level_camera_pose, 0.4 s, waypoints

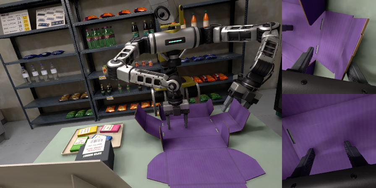R 107 443 685, 0 100 -1, 100 0 -8, 66. L 345 391 659, -48 88 4, 88 48 -7, 67. Base. Camera 457, -5 35 93, 99 15 0
R527611421500600499600500492066 L586598415452588504588548493067 B500500500

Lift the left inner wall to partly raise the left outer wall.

R527614422500600500600500493066 L571587416472596503596528493066
